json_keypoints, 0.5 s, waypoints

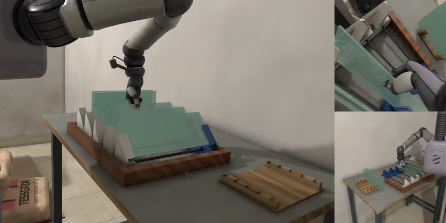R 343 -197 906, -28 -64 -72, 38 61 -69, 0, tips 12 32 103, 20 42 105, 5 44 104, -8 36 47. Base. Camera -372 -753 1113, 83 51 -22, 54 -84 7
{"arm": {"points": [377.4, -120.3, 991.5, 339.7, -203.0, 912.5, 347.2, -190.7, 898.6], "thumb": [11.8, 32.2, 103.3], "index": [20.1, 42.2, 105.5], "middle": [5.0, 43.9, 104.5], "ring": [-8.2, 35.9, 47.1]}, "base": [0.0, 0.0, 0.000]}

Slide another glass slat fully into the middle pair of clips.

{"arm": {"points": [376.6, -121.7, 989.8, 336.4, -208.4, 915.4, 348.7, -188.3, 892.6], "thumb": [12.3, 24.3, 103.9], "index": [21.2, 53.2, 104.8], "middle": [5.1, 52.6, 104.9], "ring": [-8.2, 35.9, 49.1]}, "base": [0.1, 0.1, 0.000]}
